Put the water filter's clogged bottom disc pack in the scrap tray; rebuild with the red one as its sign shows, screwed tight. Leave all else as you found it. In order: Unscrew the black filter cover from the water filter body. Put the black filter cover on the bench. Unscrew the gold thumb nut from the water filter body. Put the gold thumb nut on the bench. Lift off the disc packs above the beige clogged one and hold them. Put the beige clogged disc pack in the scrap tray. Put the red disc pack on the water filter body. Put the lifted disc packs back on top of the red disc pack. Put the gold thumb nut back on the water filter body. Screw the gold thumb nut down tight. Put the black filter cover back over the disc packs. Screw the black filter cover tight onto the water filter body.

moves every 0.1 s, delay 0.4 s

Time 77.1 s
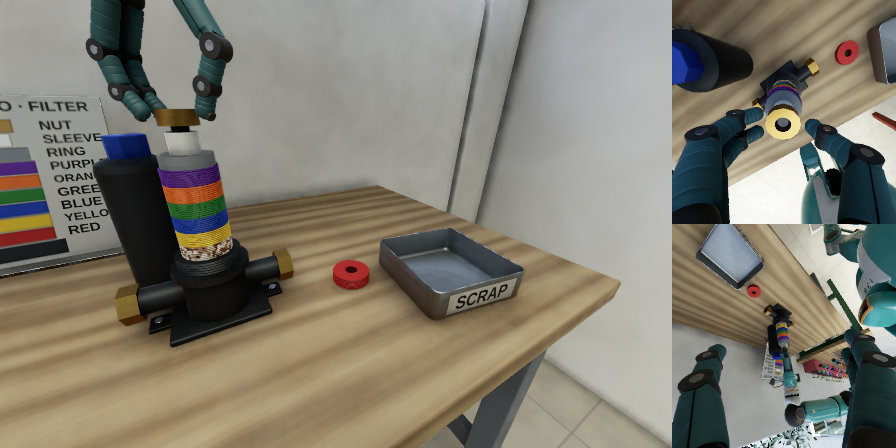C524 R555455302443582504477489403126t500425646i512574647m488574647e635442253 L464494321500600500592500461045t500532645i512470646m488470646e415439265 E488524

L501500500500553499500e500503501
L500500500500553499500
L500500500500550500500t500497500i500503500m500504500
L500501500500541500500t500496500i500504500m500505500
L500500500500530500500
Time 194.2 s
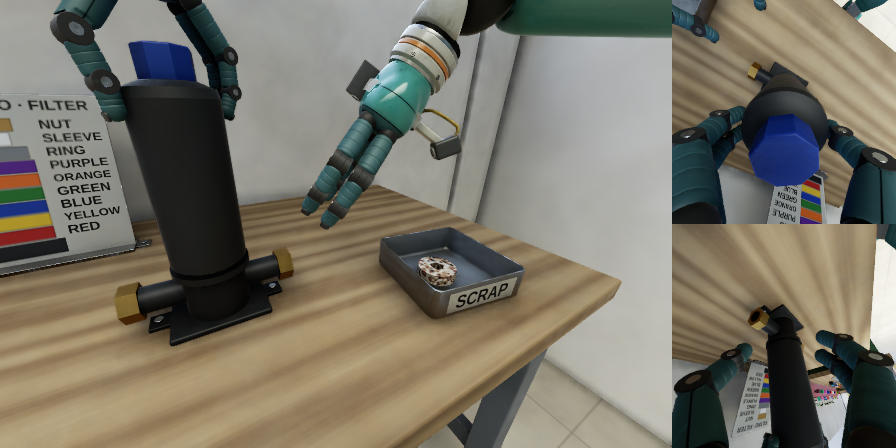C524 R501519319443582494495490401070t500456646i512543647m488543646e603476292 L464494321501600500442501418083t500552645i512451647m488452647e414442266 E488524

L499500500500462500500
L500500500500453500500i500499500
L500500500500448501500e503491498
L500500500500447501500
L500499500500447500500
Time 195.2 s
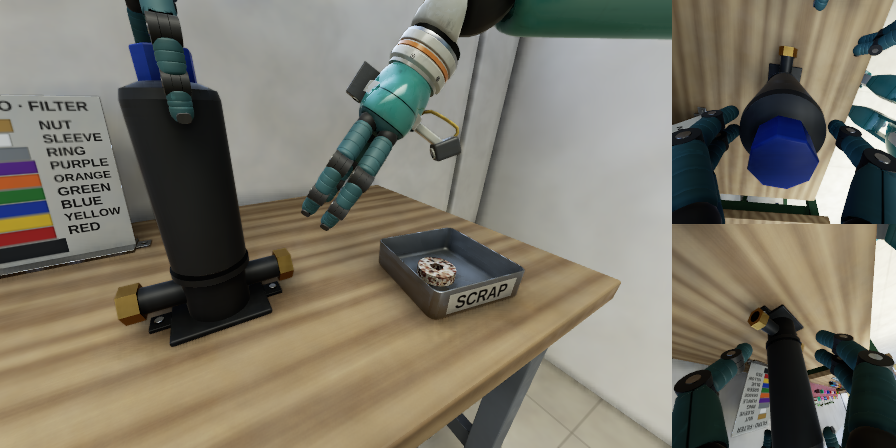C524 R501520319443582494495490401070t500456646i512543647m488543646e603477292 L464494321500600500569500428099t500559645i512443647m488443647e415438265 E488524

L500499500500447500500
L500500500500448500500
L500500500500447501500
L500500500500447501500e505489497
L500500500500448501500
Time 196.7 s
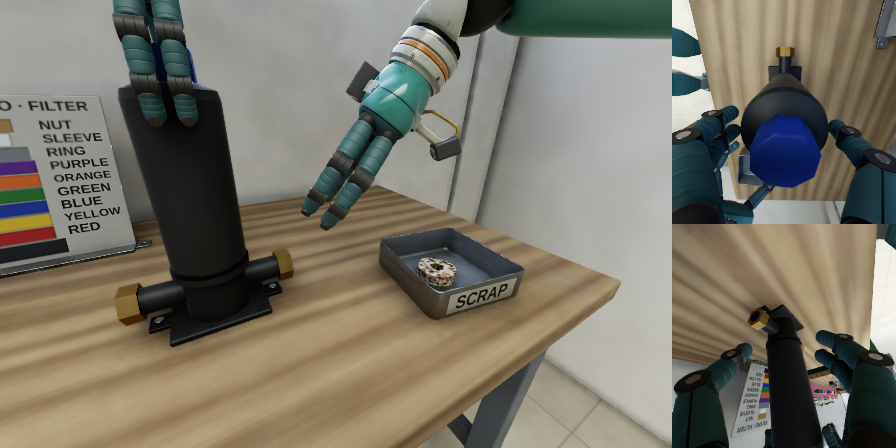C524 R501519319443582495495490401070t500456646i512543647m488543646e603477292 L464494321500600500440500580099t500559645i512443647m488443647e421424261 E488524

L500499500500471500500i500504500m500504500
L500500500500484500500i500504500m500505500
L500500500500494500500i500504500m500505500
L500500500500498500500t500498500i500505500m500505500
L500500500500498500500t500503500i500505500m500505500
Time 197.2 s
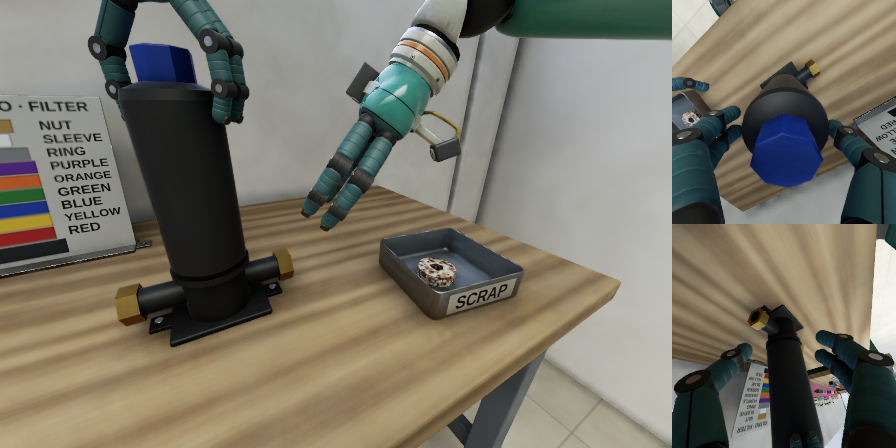C524 R501520319443582494495490401070t500456646i512543647m488543646e603477292 L464494321500600500400500510091t500554645i512446647m488446646e424420260 E488524

Lt500503500i500505500m500505500
L500500500500501500500i500505500m500505500
L500500500500512500500i500505500m500505500
L499500500500525500500i500505500m500499500e497502500
L499500500500538500500t500492500i500503500m500503500
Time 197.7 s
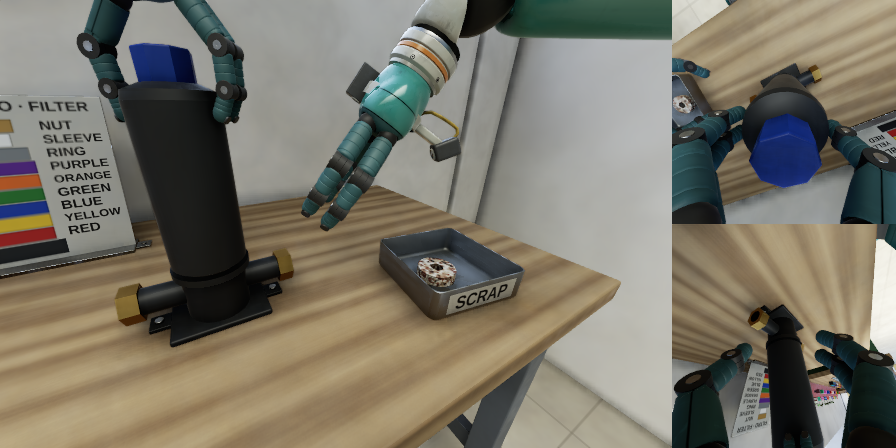C524 R501520319443582494495490401070t500456646i512543647m488543646e603477292 L465494321500600500400500503085t500555645i512452647m488453647e425420260 E488524

L499500500500548500500t500480500i500511500m500512500
L499500500500552499500t500469497i500521498m500522498
L499501500500553499500t500463494i500529496m500528496
L499501500500554500500i500529495m500528495
L500500500500554500500t500463493i500532494m500531494e495508502
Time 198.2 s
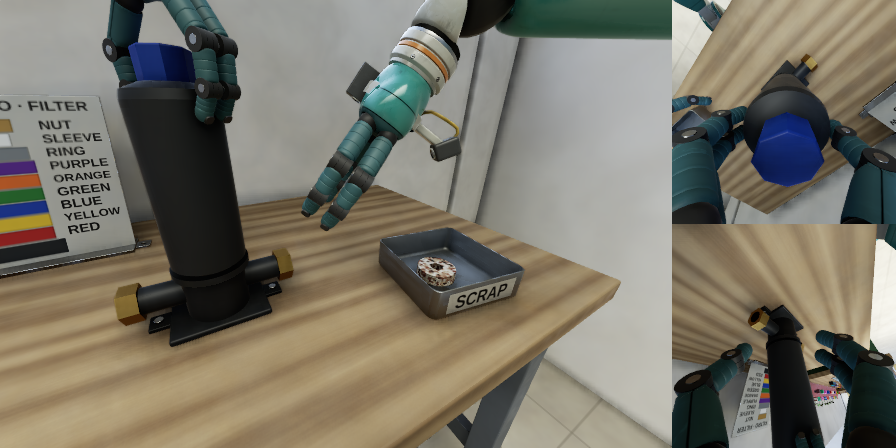C524 R501519319443582494495490401070t500456646i512543647m488543646e603477292 L465494321500600500416500554080t500552645i512454647m488455647e423422261 E488524

L500500500500553500500
L500500500500553499500
L500500501499553499500
L500500501500553500500e497507502
L500500501500554500500
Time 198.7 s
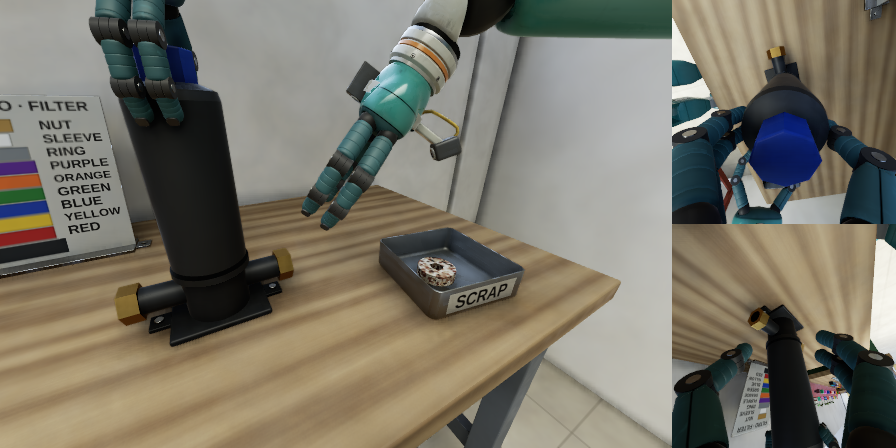C524 R501519319443582494495490401070t500456646i512543647m488543646e603477292 L464494321500600500502500600077t500549645i512454647m488455647e419428262 E488524

L500500501500554499500
L501500501500553499500
L501500501500553500500
L502500501500553500500e500505502
L502500501500553499500
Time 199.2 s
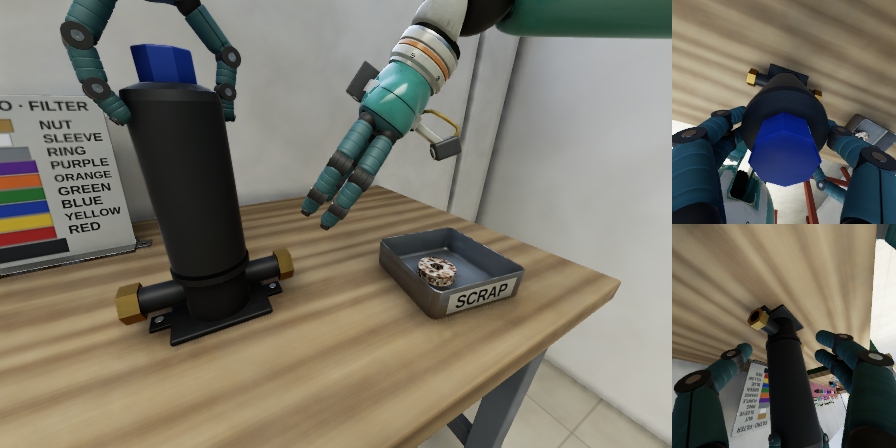C524 R501519319443582494495490401070t500456646i512543647m488543646e603476292 L464494321500600500586500550077t500549645i512454647m488455647e416433264 E488524

L502500501499553499500
L502500501499554499500
L502500501500554499500
L503500500500553499500e499504501
L503500500499553499500
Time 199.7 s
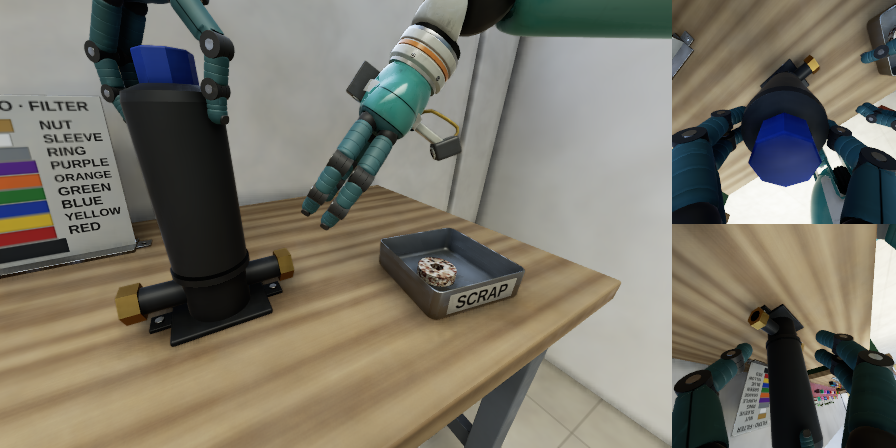C524 R501519319443582494495490401070t500456646i512543647m488543646e603477292 L464494321499600500589500454077t500549645i512454647m488455647e415437265 E488524

L503500500499554499500
L502500500499554499500
L502500499499552499500
L502500499499543499500
L502500499499532500500
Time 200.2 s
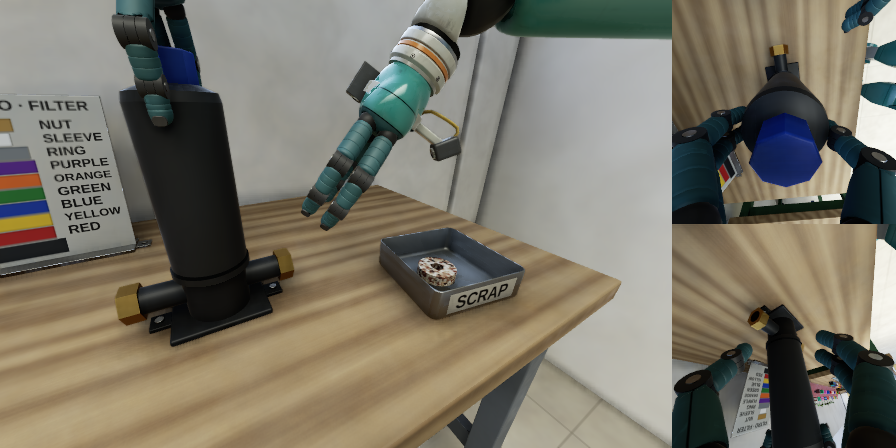C524 R501519319443582494495490401070t500456646i512543647m488543646e603476292 L464494321499600501507501400077t500550645i512454647m488455646e414441265 E488524

L502500499499518500500
L502500499499506500500e502497500
hold
hold
Lt500472497i500524497m500523497
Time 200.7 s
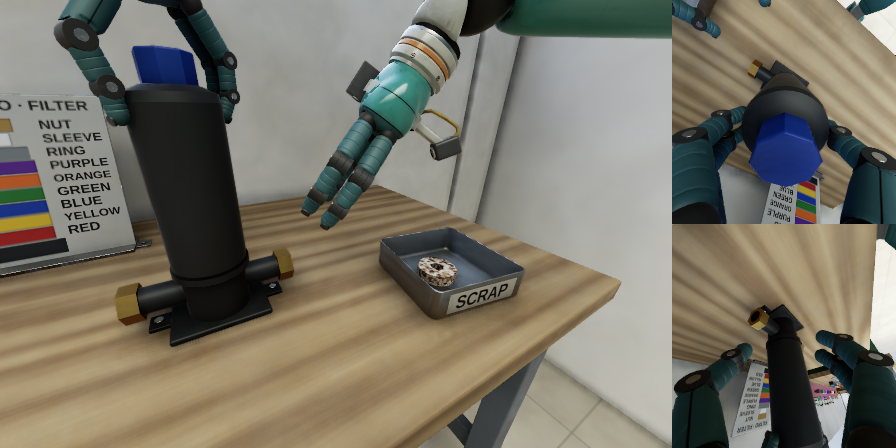C524 R501519319443582494495490401070t500456646i512543647m488543646e603476292 L464494321500600501442501419077t500550645i512454647m488455646e414444266 E488524

L501500499499498500500t500490500i500508500m500508500
Lt500501500i500499500m500499500
L501500498499498501500t500502500i500498500m500498500
L501500499499498501500t500503500i500497500m500497500
L501501499500496500500t500504500i500497500m500497500
L501501499500486500500t500509500i500491500m500489500
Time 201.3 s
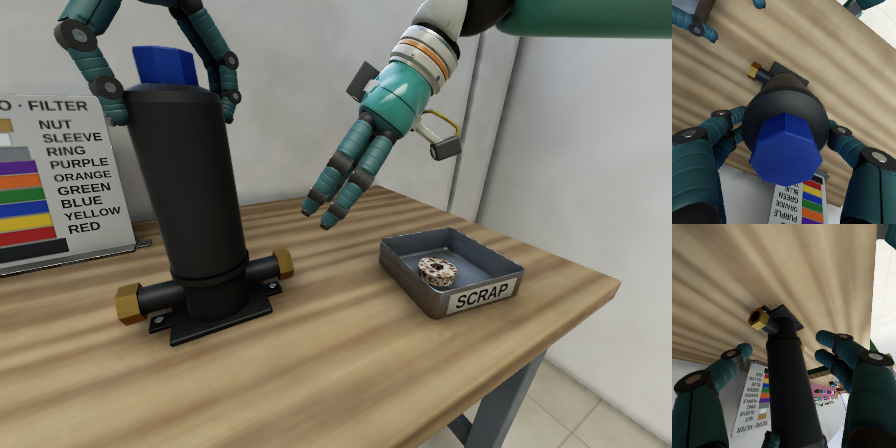C524 R501519319443582494495490401070t500456646i512543647m488543646e603476292 L464494321501600501442501419079t500551645i512454647m488455647e414443266 E488524

L500500500500474500500t500506500m500491500
L500499501500462500500t500503500
L500500500500452501500
L500500500500448501500t500499500
L500500500500448500500e502491498
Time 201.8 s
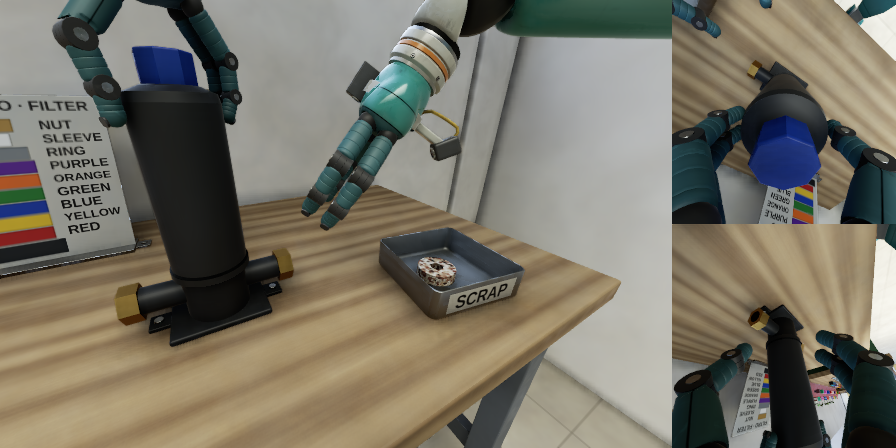C524 R501519319443582494495490401070t500456646i512543647m488543646e603477292 L464495321500600500456500410094t500558645i512447647m488446647e414442266 E488524

L500500500500447500500
L500499500500447501500
L500500500500447501500
L500500500501447500500
L500500500501447500500
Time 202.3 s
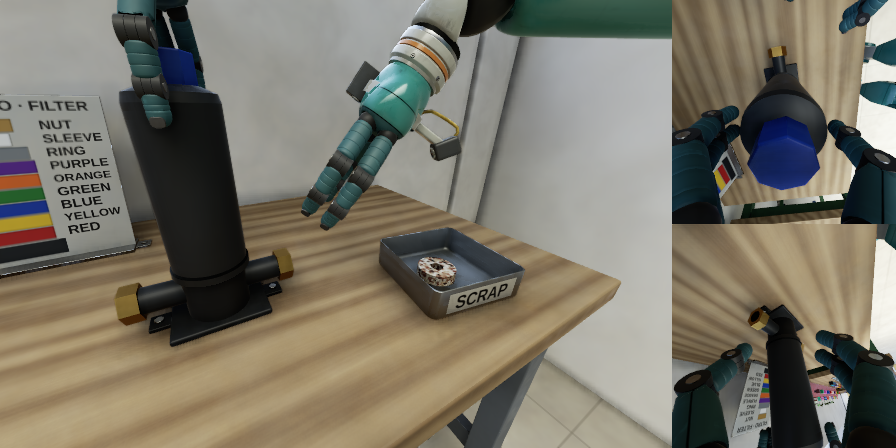C524 R501519319443582494495490401070t500456646i512543647m488543646e603476292 L464495321500600500545500411098t500558645i512443647m488443647e415439265 E488524

L500500499500447501500e503490498
L500500500500447501500
L500499500500447500500
L500499500500447500500
L500500500500447500500
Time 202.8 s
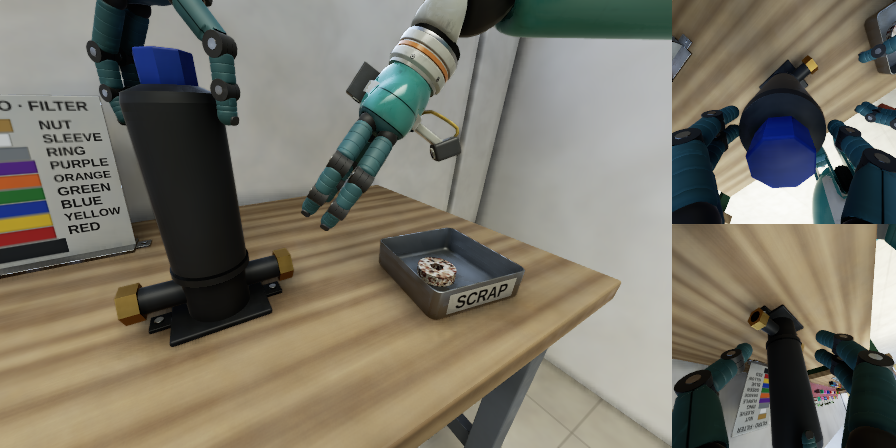C524 R501519319443582494495490401070t500456646i512543647m488543646e603477292 L464495321500600500600500491098t500558645i512443647m488443647e416435264 E488524

L500501500500447501500e505490497
L500500500500447501500
L501499500500447500500
L500501500500447500500
L500500500500447501500
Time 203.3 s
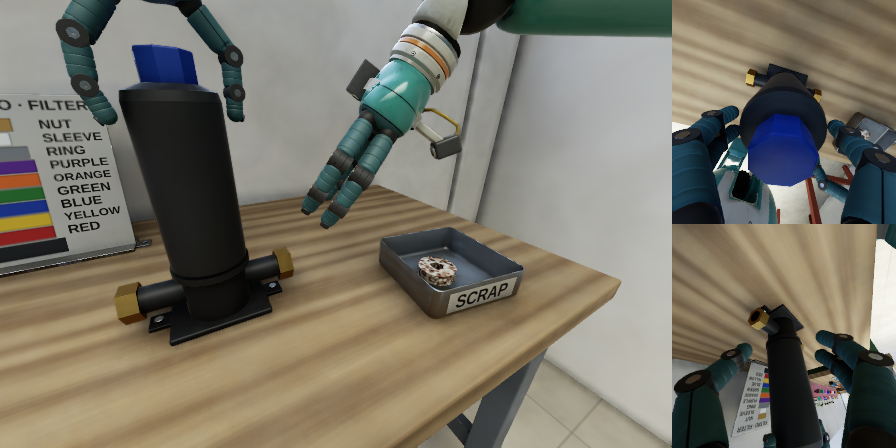C524 R501519319443582494495490401070t500456646i512543647m488543646e603476292 L464494321500600500561500579098t500558645i512443647m488443647e418430263 E488524

L500500500500448501500e507489497
L500499500500447501500
L500499499500447500500
L500501500501447500500
L499500500500447501500
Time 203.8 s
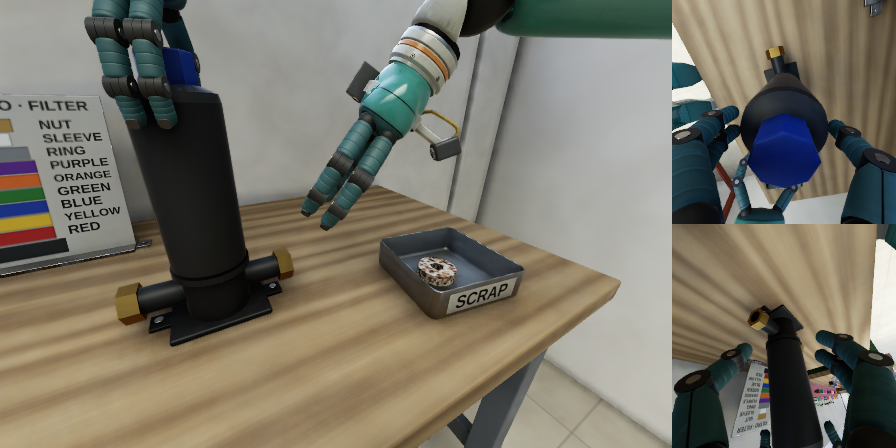C524 R501519319443582494495490401070t500456646i512543647m488543646e603476292 L464495321500600499465500594098t500558645i512443647m488443647e421426262 E488524

L500500500500447500500
L500499500500449500500t500496500i500504500m500504500e510488496
L500500500500458500500t500495500i500505500m500505500
L501500500500470500500i500505500m500505500
L500501500500484500500t500497500i500505500m500505500
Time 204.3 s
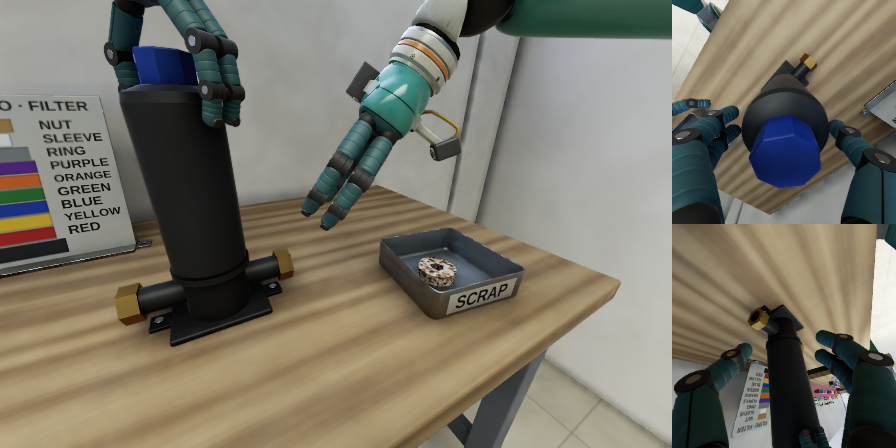C524 R501520319443582494495490401070t500456646i512543647m488543646e603477292 L464495321500600500402500520098t500558645i512443647m488443647e424421260 E488524

L500500500500494500500i500505500m500505500
L500500500500498500500t500498500i500505500m500505500
L500500500500499501500t500497500i500505500m500505500
L500500500500499500500t500496500i500505500m500505500
L500500500500501500500t500501500i500505500m500501500
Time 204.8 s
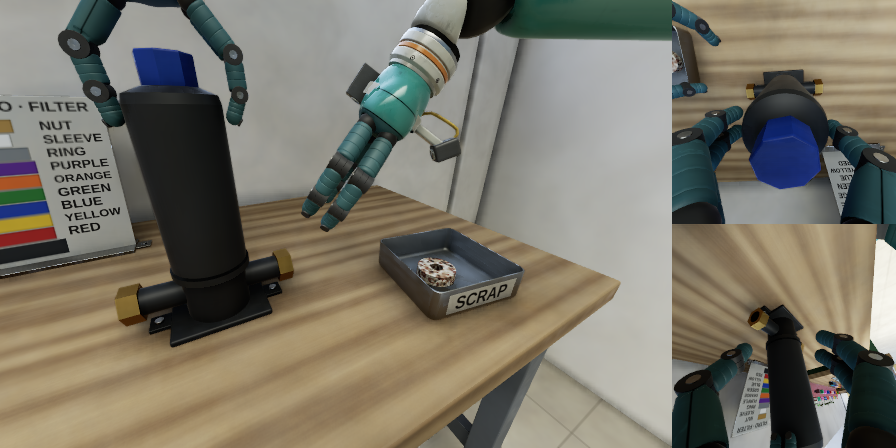C524 R501520319443582494495490401070t500456646i512543647m488543646e603477292 L465495321501600500407501463087t500553645i512449647m488449646e427418259 E488524

L499500500500511500500t500494500i500505500m500505500
L499500500500525500500t500479499i500515499m500516499
L499500500500539500500t500466495i500524497m500526497
L500500500500548500500t500464494i500528496m500528496
L500500501500552499500t500463493i500530495m500531495
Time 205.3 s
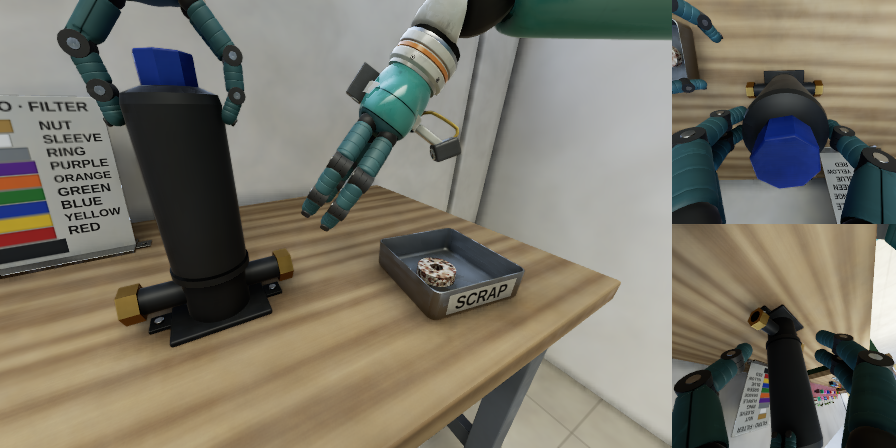C524 R501520319443582494495490401070t500456646i512543647m488543646e603477292 L465495321500600500407500464082t500553645i512453646m488452646e427418259 E488524

L500500501500553499500t500463493
L500500501500553500500
L501500501500553500500
L501500501499553499500e495509503
L501500501499553499500
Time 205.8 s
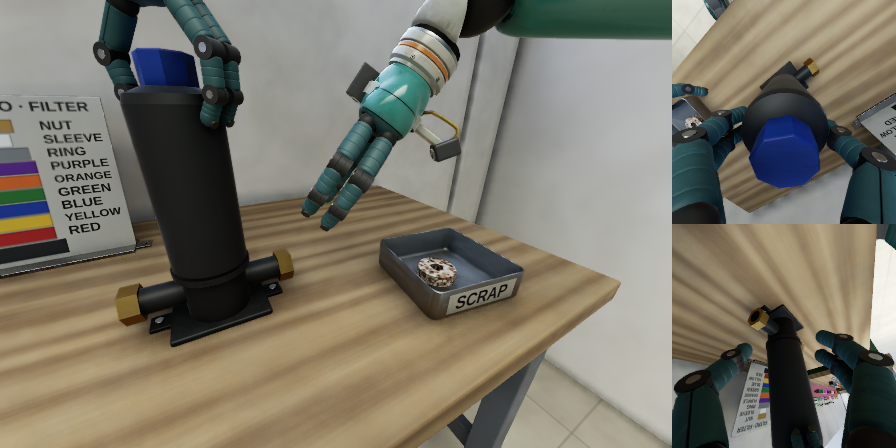C524 R501520319443582494495490401070t500456646i512543647m488543646e603477292 L464495321500600500410500544078t500549645i512455646m488454646e422423261 E488524

L501500501500553499500
L501500501500553499500
L501500501499553499500
L502500501499553500500e499507503
L502500500499553500500
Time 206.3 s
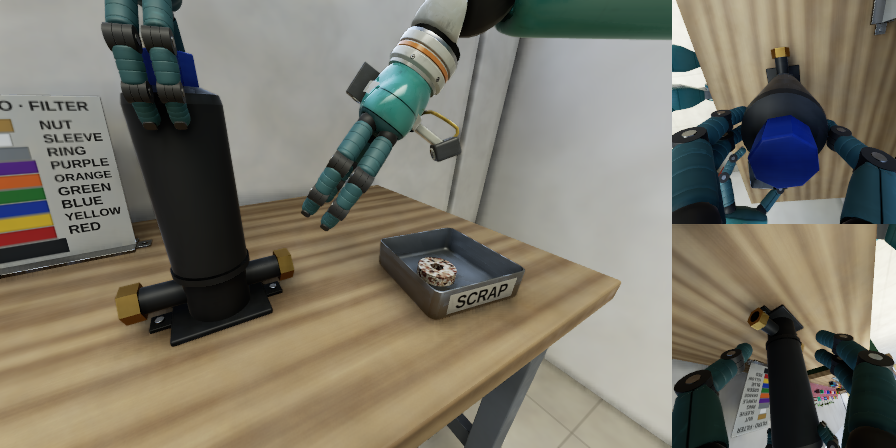C524 R501519319443582494495490401070t500456646i512543647m488543646e603476292 L464495321500600500489500599078t500549645i512454646m488453646e419428262 E488524

L502500500499554500500
L501500500499553499500
L501500500499552500500
L501500500499546500500e501504502
L501500500500539500500
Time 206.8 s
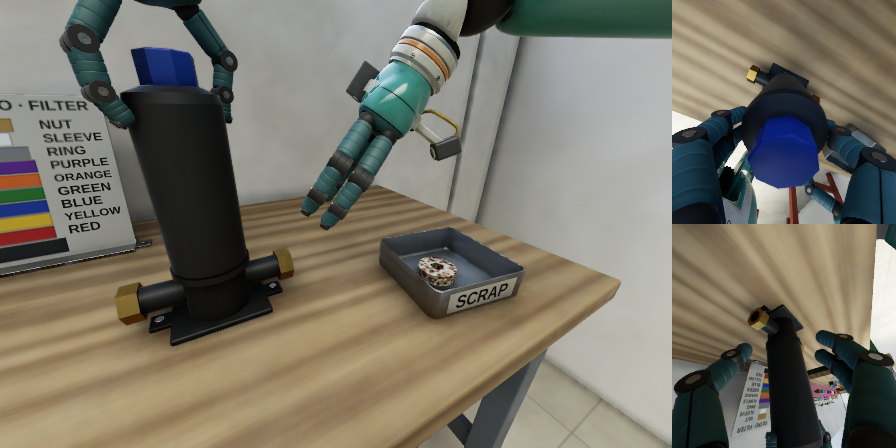C524 R501519319443582494495490401070t500456646i512543647m488543646e603476292 L464495321500600500579500562078t500549645i512454646m488453646e416433264 E488524

L501500500500531500500
L501500500500524500500
L501500500500518500500
L500500500500514500500
L500500500500508500500
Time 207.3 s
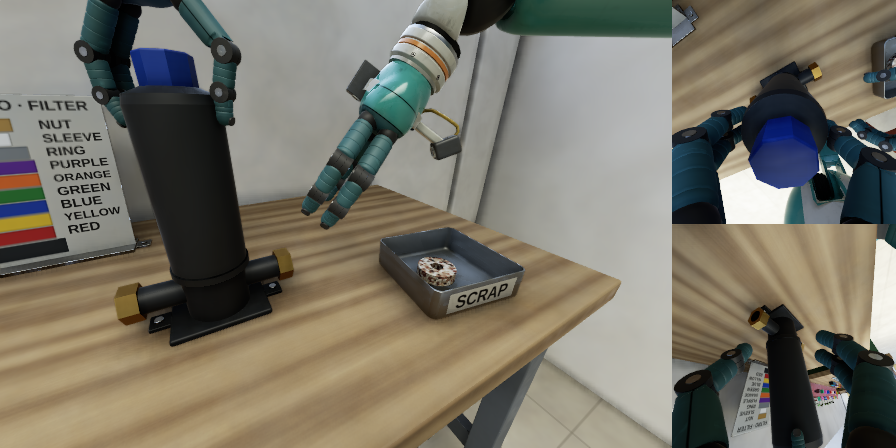C524 R501519319443582494495490401070t500456646i512543647m488543646e603476292 L464495321500600500598500481078t500549645i512454646m488453646e415436264 E488524

hold
hold
L500500500499510500500
L500500500499521500500
L500500500500531500500
